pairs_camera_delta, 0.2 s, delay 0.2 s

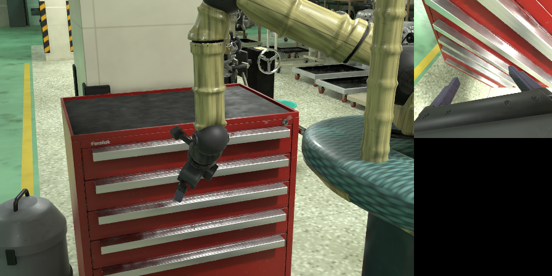R -42 107 1246, -22 48 85, 49 -70 52, 110. Camera 605, -1 -95 -31

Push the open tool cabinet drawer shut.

done
